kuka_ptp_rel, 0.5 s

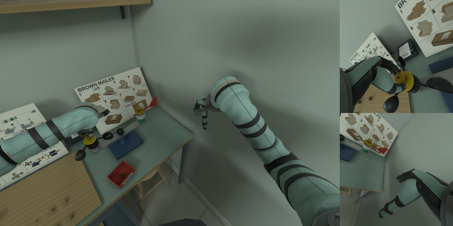R joints 37 37 -13 126 89 -143 98, 452 -215 302, 0 0 -100, 100 -2 0, 81, tips 13 -10 103, 18 89 104, 3 90 105. L joints 59 47 -59 92 79 -124 149, 544 264 187, 0 0 -100, -56 -83 0, 29, tips 13 -18 104, 20 -60 105, 6 -60 105. Torso joints 329. Base. Camera 101 -17 684, 71 -15 -68, -20 -98 1

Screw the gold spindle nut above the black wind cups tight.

R: PTP_REL {A1 0.02, A2 0.02, A3 -0.04, A4 0.03, A5 0.04, A6 -0.04, A7 0.08}
L: PTP_REL {A1 -0.40, A2 0.52, A3 0.24, A4 0.61, A5 -1.30, A6 1.76, A7 -2.55}
L: GRIP(19.8)
L: SET_thumb({thumb_x 0.0, thumb_y -4.2, thumb_z 0.0})
L: SET_index({index_x 0.0, index_y 4.2, index_z 0.0})
L: SET_middle({middle_x 0.0, middle_y 5.8, middle_z 0.1})
